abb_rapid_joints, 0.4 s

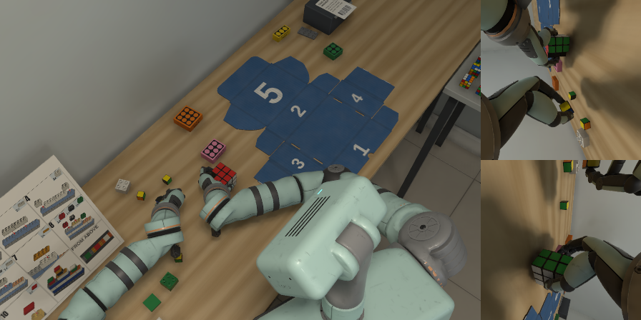R joints 69 16 -65 89 45 -129 79, 561 -27 40, 28 -67 -69, 93 37 3, 53, tips 12 8 104, 21 74 105, 6 75 106. L joints 60 57 -60 117 37 -63 23, 568 138 67, 65 28 -71, -41 91 -2, 7, tips 13 -24 104, 13 -50 105, 5 -37 53. Torso joints 184. Base. Camera -49 247 1185, 47 -26 -84, -49 -87 -1
T_ROB_R: MoveAbsJ [68.7,15.5,-64.8,88.9,45.4,-128.6,79.5], vmax, fine, tool0;
T_ROB_R: g_MoveTo 53.5;
T_ROB_R: Set_thumb [11.7,8.5,104.5];
T_ROB_R: Set_index [20.9,74.3,105.2];
T_ROB_R: Set_middle [6.2,74.7,105.6];
T_ROB_L: MoveAbsJ [60.1,57.4,-60.2,117.3,37.0,-63.1,23.3], vmax, fine, tool0;
T_ROB_L: g_MoveTo 7.1;
T_ROB_L: Set_thumb [13.2,-23.9,104.0];
T_ROB_L: Set_index [13.1,-50.1,105.4];
T_ROB_L: Set_middle [5.3,-37.1,53.3];
Set_torso [183.8];
Set_base [0.0,0.0,0.0];

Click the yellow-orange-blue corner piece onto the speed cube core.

T_ROB_R: MoveAbsJ [68.9,15.2,-65.2,88.5,45.4,-128.7,79.9], vmax, fine, tool0;
T_ROB_R: g_MoveTo 66.6;
T_ROB_R: Set_thumb [12.2,-0.5,103.4];
T_ROB_R: Set_index [21.0,83.4,105.2];
T_ROB_R: Set_middle [6.3,83.8,105.5];
T_ROB_L: g_MoveTo 0.0;
T_ROB_L: Set_thumb [14.0,-33.6,101.5];
T_ROB_L: Set_index [15.1,-39.8,101.5];
T_ROB_L: Set_middle [5.2,-37.0,53.9];
Set_base [0.0,-0.1,0.0];
